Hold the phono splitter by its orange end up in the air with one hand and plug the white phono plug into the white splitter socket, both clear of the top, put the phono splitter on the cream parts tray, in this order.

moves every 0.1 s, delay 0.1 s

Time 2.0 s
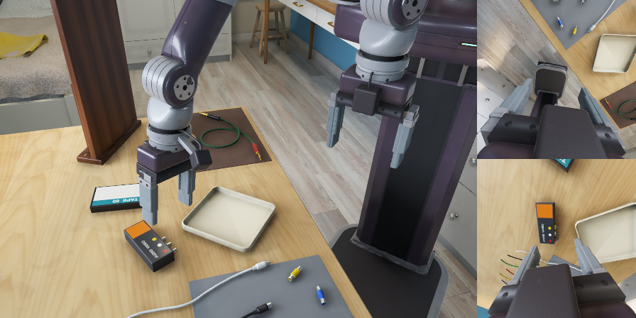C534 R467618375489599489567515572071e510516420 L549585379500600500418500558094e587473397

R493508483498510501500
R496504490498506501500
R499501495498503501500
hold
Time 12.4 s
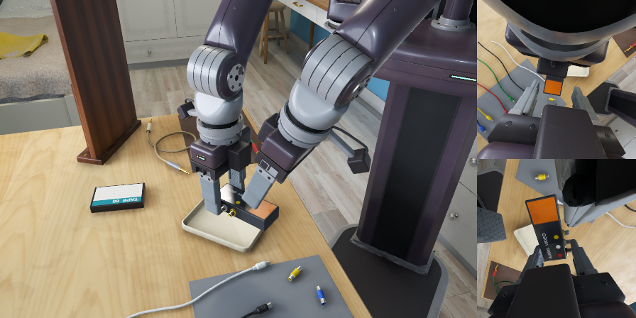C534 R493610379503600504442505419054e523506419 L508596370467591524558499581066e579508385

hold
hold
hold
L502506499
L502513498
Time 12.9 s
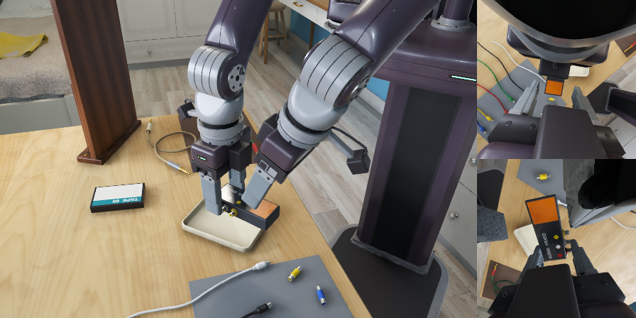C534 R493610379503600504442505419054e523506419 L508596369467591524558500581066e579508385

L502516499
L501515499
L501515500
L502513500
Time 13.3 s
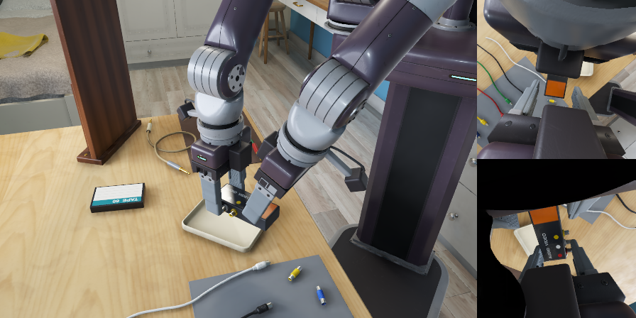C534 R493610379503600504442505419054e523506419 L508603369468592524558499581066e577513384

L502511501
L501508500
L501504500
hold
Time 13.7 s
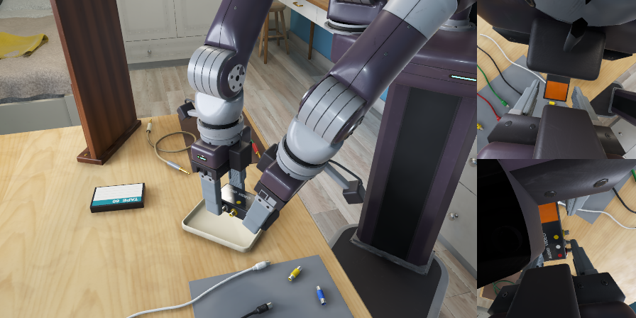C534 R493610379503600504442505419054e523506419 L508608369467591524558499581066e577517384

hold
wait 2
L501499501500500501460
L501499501500500501460
L502499501500500500460
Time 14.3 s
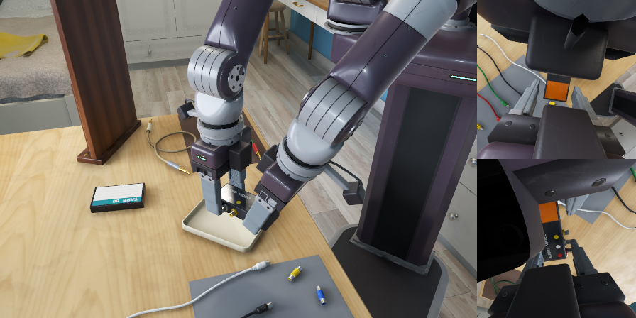C534 R493610379503600504442505419054e523506419 L508608369467591524558500581044e577517384

L502499501500500500490
R501498500500500500517 L502499501500500500490
L502499500500500500490
L501499500
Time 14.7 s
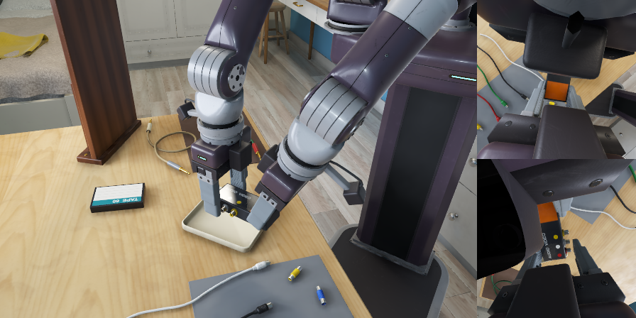C534 R493610379503600504442505419072e523506419 L508608369467591524558500581043e577517384

R501499501
R501494501
R501484501
R502474500500504500500
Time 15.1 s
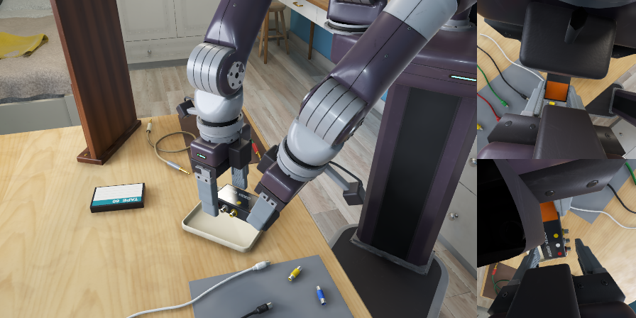C534 R493609379503600504442505419071e523506419 L508608369467591524558500581043e577517384

R503466498499509500500
R505471496499516501500
R506486494499523501500
R508498493498530500460 L505498503
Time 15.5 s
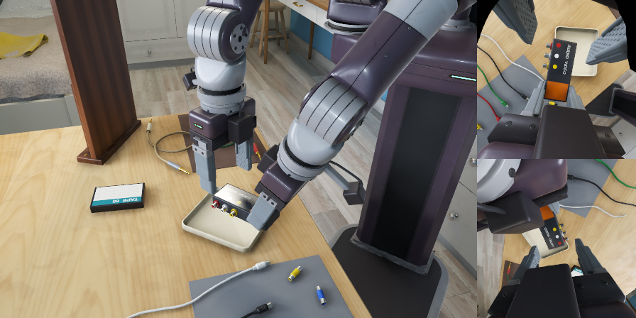C534 R494597377502600502428503431071e525498422 L508608369467591524558500581043e577517384

R509502491497535501460 L513497508501500502500
R509501490497539501460 L524495516502500503500
R510501490497541501500 L536494523503500504500
R510502491497541501500 L543494528504500504500
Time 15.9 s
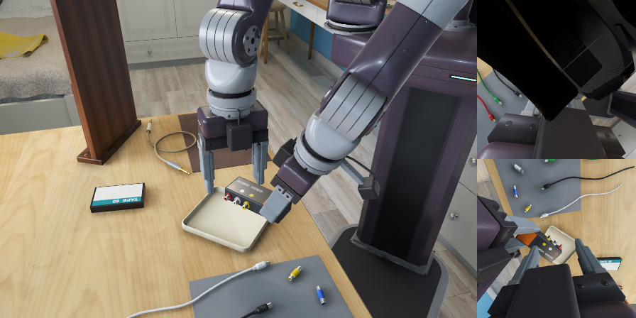C534 R498598372500600497401500486042e528497420 L518607375463589525558501582043e582508386

R510503491496541502482 L548496531505501505500
R510512490496541502500 L547502531504501505500
R509525490496542501500 L543509528504501504500
R508533490497540501500 L534513522504501503500
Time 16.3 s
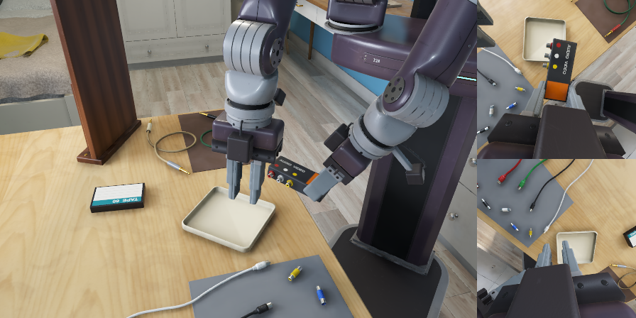C534 R501602369495600494408498540024e531498419 L535607386457585529558501582043e591501389

R507536491497537501500 L522512515503501502500e507505499
R507534493497533501500 L512508509
R506529494497528501500 L506503504
R505523496497522501500
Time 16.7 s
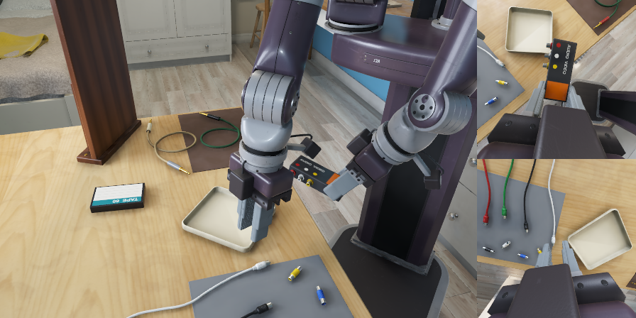C534 R504618365490599495442498581024e532509412 L543612391455583533558500581043e595503390

R504518497498517501500 L501499501
R503512498499512501500
R502507499499507501500
R502503500499504500500 L500499501500500501500
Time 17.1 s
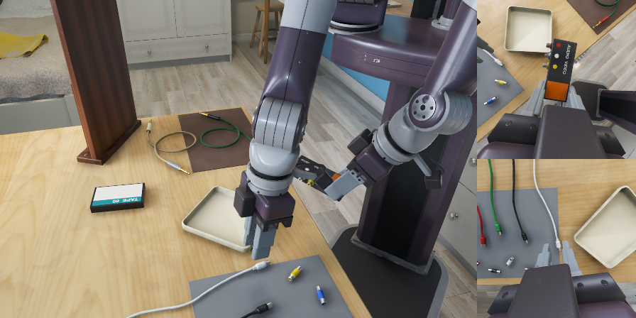C534 R506625363487599496463499593024e533516410 L543612391455583533558500581043e595503390

hold
hold
hold
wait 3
R500508501500498500500
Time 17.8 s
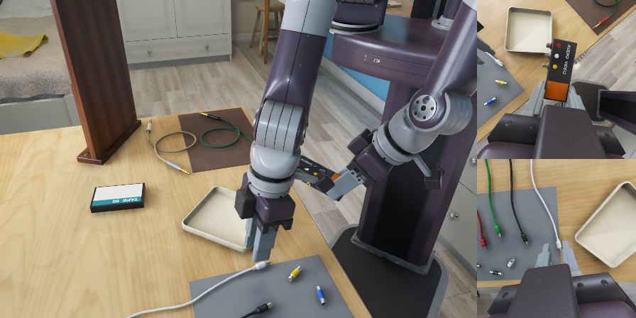C534 R506625363487599495465500594024e534517409 L543612391454583533558500581043e595503390

R499517502500496500500
R499520502500496501500 L501499500
R500518501
R501514501499499500500
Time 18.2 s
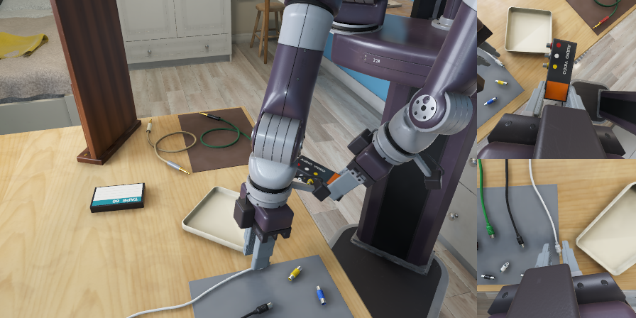C534 R505632364487599495461499592024e533522409 L543612391454583533558500581043e595503390

R501509501
R501505501
hold
hold
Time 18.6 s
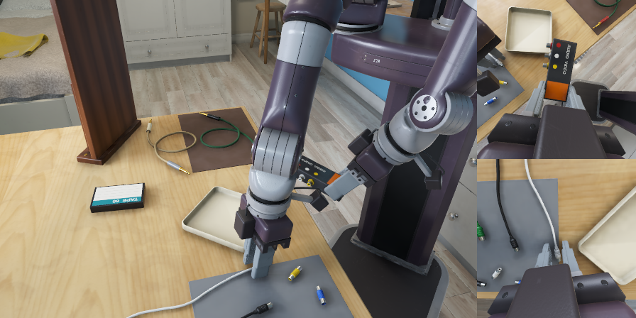C534 R506637364488599494460500592024e532526408 L543612391454583533558500581043e595503390

hold
hold
R500499501500500500476
hold
hold
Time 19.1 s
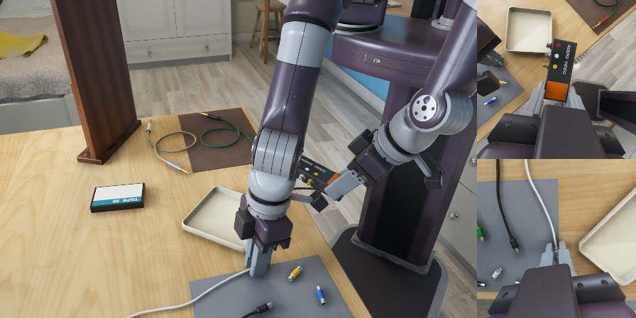C534 R505637364488599494460500592009e532526408 L543612391454583533558500581043e595503390

hold
R501493501
R501483501
R504472504500496500500
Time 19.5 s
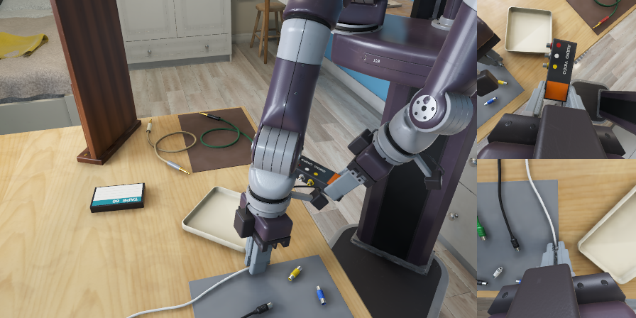C534 R505635364488599494460500592009e532525408 L543612391454583533558500581043e595503390

R508463511499490500500
R512461518499483500500
R516465525499477500500
R518472527499475500500
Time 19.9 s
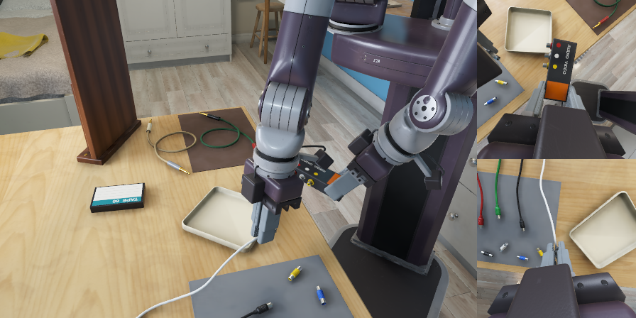C534 R509620369489599490443502582009e534510413 L543612391454583533558500581043e595503390

R517477526499477500500
R516483525499482500500
R517489525500488500500
R515495522500494500500
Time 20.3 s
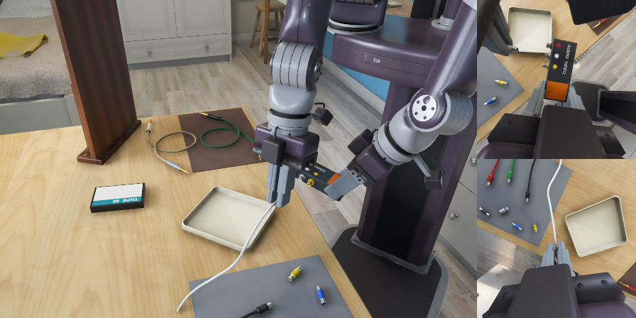C534 R516611380492598484421504561009e537495421 L543612391454583533558500581043e595503390

R512499516500497500500
R507500510
hold
hold
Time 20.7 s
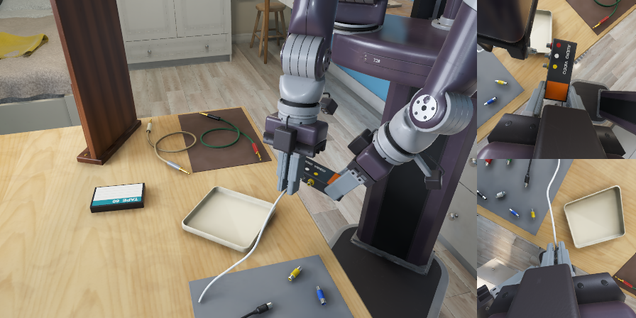C534 R521610386493598484419504558009e539492424 L543612391454583533558500581043e595503390

hold
R501499501
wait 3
R503502503501500500500
R506504505501500499500
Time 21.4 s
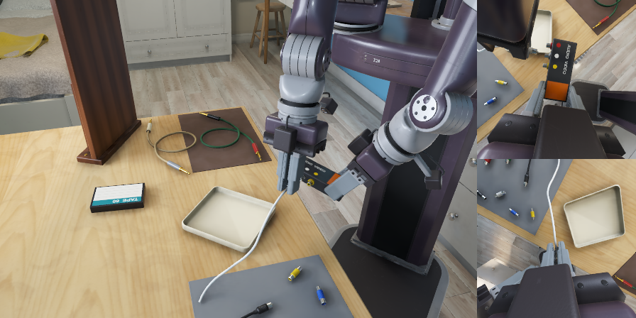C534 R521610386493598484419504558009e539492424 L543612391454583533558500581043e595503390

R506503505
R504500504
R503499504
R503499504
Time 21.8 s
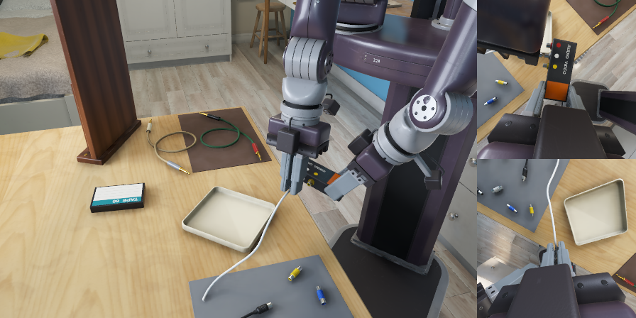C534 R522612388494599485419504558009e540492424 L543612391454583533558500581043e595503390

hold
R501500501501501500500
hold
R501499501500500500500
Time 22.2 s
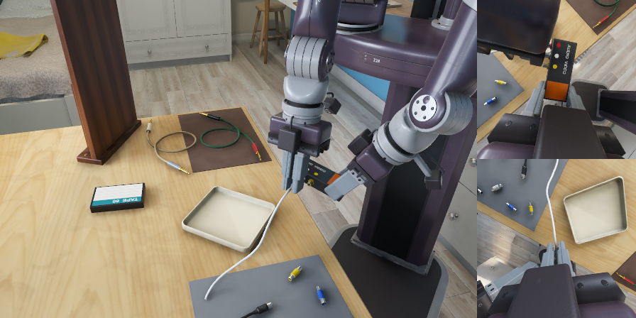C534 R523612388494599485419504559009e540492424 L544612391455583533558500581043e595503390

hold
hold
hold
R502500503
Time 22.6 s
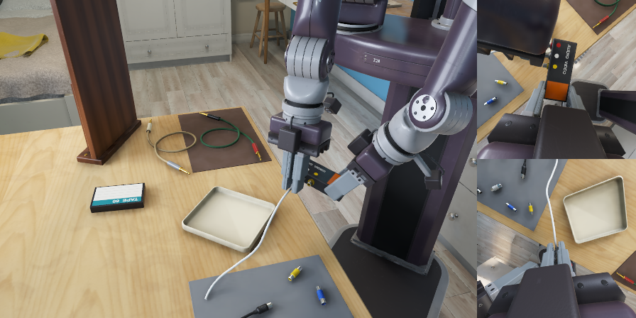C534 R523612388494599485419504559009e540492424 L543612391455583533559500581043e595503390

R503501505501501500500
R504501507501502499500
R504501509501503499500
R505502510501503498500
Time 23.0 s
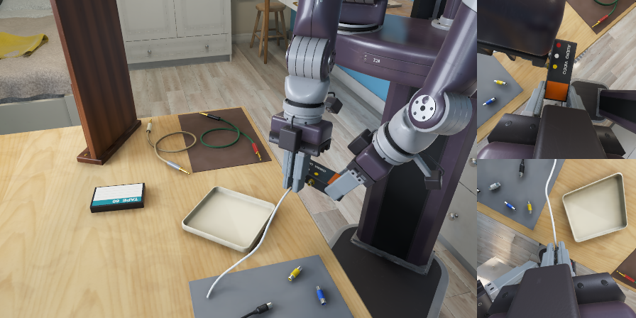C534 R524612390494599486420504560009e540491424 L544612392455583533559500580043e595503390

R505502511501502498500
R505502512500501497500
R506502513500501496500
R506502512501501496500
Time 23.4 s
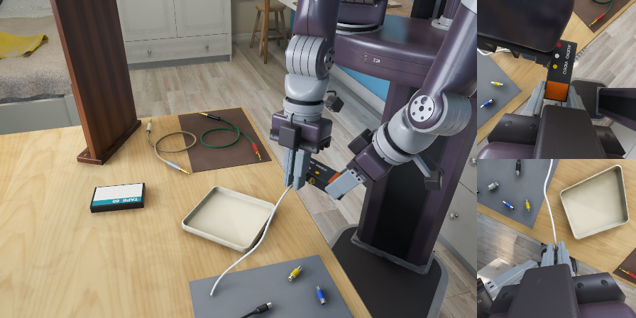C534 R524612392495599484422506563009e540491426 L544612393457583535562499579043e594503389

R507502512501501496500
R506502511500500495500
R506502511500500495500
R505502510500500496500
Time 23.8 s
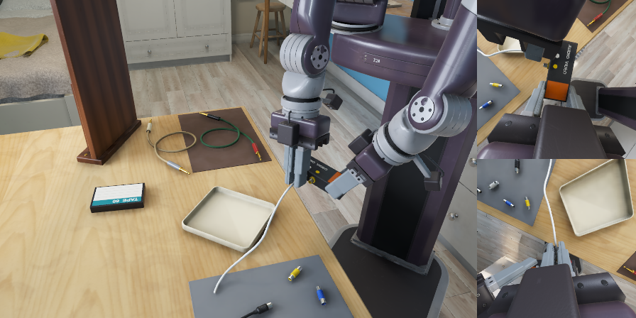C534 R525612393500598480424513564009e540493432 L544612393457583536563499578043e594503389

R505502509500500496500
hold
hold
hold
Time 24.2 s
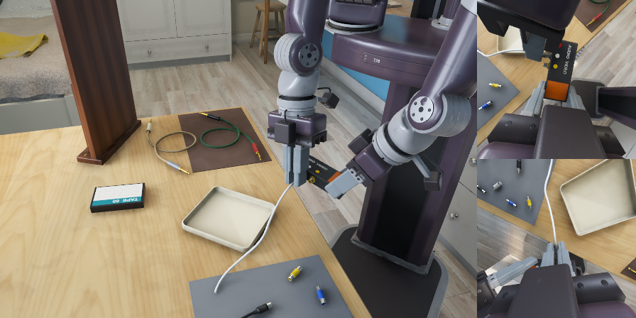C534 R525612394503597478425517564009e540494434 L544612393457583536563499578043e594503389

R503501504501497499500
R501499499501495499500
R500498495501495500500
R499498493500495500500
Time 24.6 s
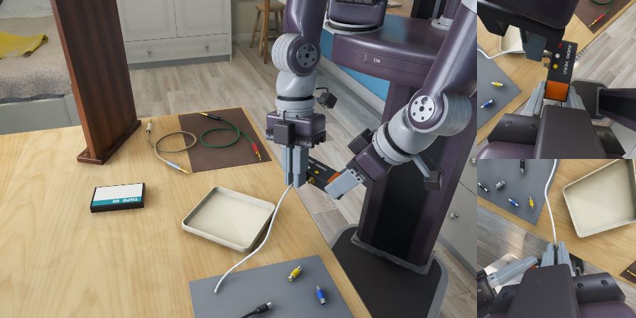C534 R525612392504597478423517561009e540494434 L544612393456583534561499579043e595503389

R498498493499496500500
R498497493498497501500
R499497495499498501500
R499498497
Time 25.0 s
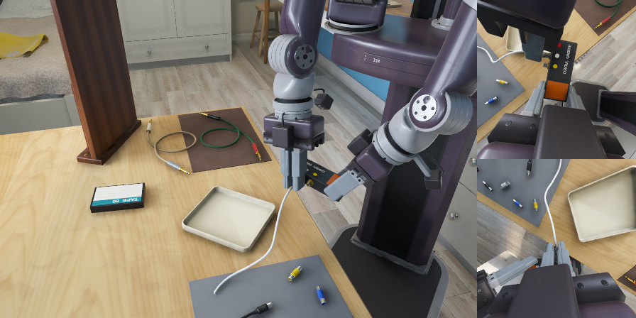C534 R524612390505597478420517557009e539495433 L543612391454583532557500582043e595503390

hold
hold
hold
R501499500499501501500
R502499502499502500514
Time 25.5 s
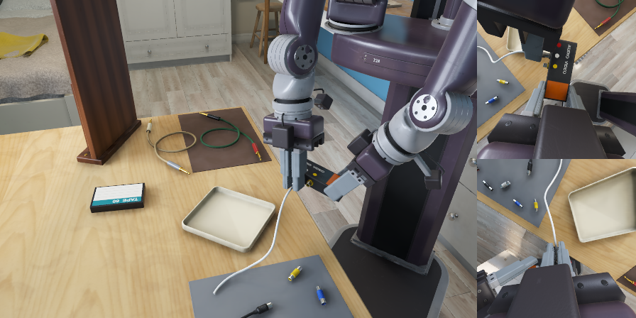C534 R524612389505597478419517557009e539495432 L543612391454583532557500582043e595503390

R502499502
hold
hold
R500498501
R499490501
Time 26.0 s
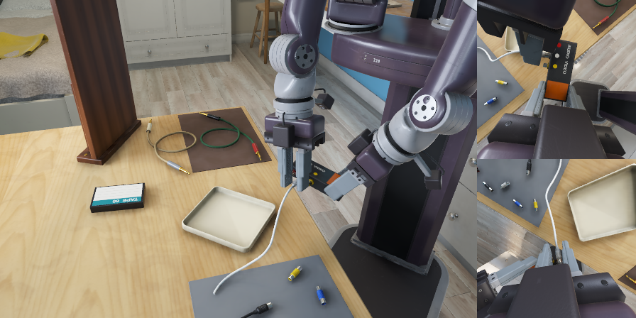C534 R524612390505597477420518558023e539495433 L543612391454583533558500581043e595503390

R496481503 L499499501
R491475512 L490500502499499499500
R486473523 L480503502499497498500
R482479537 L467505503498496497500
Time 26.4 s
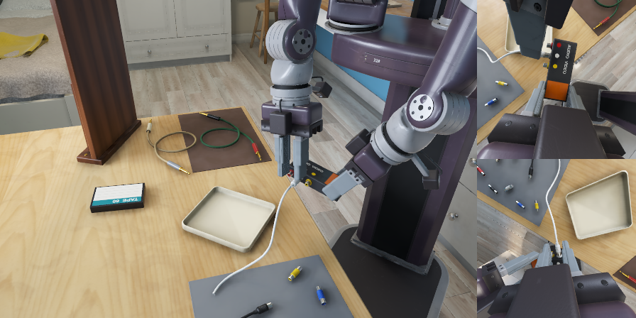C534 R522605392505597477420518558023e539490437 L541612391455583532558500582043e594503390

R479488547 L458505503497496496500
R479492549 L453506503496495496500
R482493544 L452506503496494496500
R487495533 L452506503496494496500
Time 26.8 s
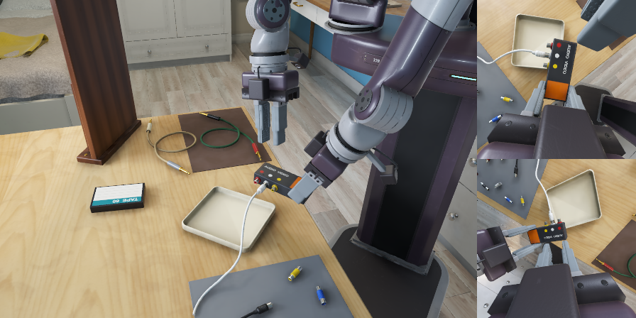C534 R513598410505597476420519558023e538484450 L524615393459587526553499585043e582508394

R492497522502500501500 L454508503497495497500
R497499511 L464513502498496498500
L475518501498497499500
L486522501
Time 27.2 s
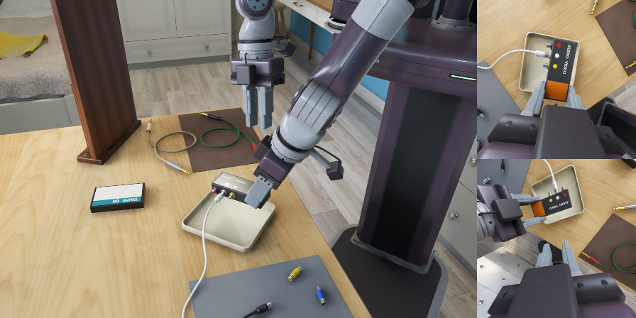C534 R509597420505597477420518558023e537482456 L505620394464591520546499589043e571517398

L495523500
L500519500
L501513500500499500500
L502507500
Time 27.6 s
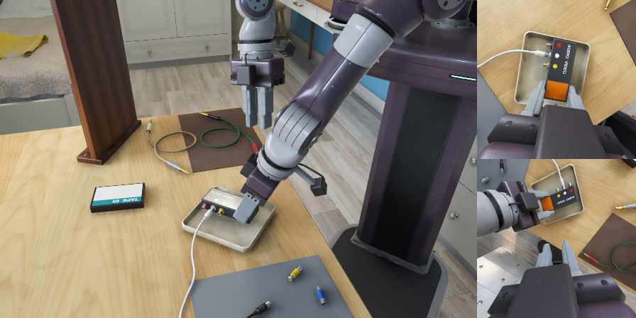C534 R509597420505597477420517558023e537482456 L501629395464591519545500589043e568528398

hold
hold
hold
L501499500
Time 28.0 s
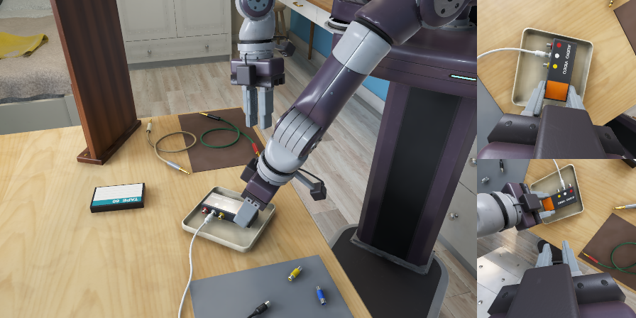C534 R509597420505597477420517558023e537482456 L501631395464591519545500589043e568529398

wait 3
L502500500
L501501500
L501502500
L501499500500500500500
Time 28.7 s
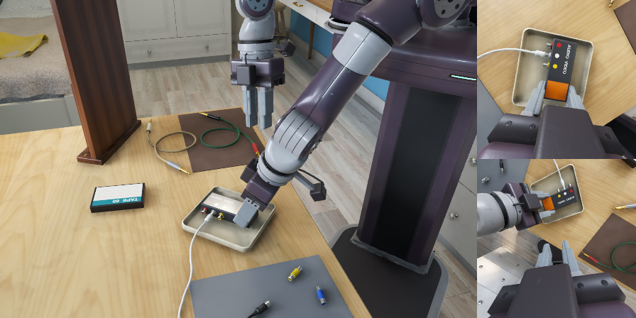C534 R509597420505597477420517558023e537482456 L501632394463591519545500589043e568530398

hold
hold
L502499501
hold
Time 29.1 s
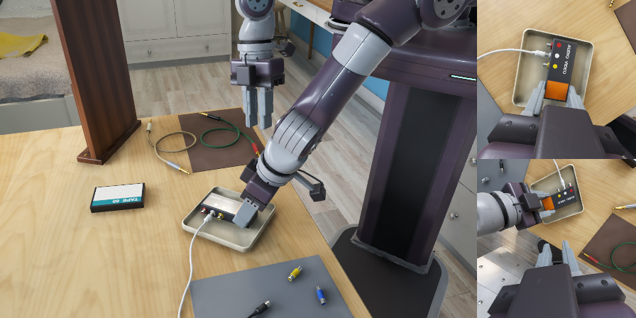C534 R509597420505597477420517558023e537482456 L501632394463591519545500589043e568530398

hold
L501499500500500499513
L502499500
hold
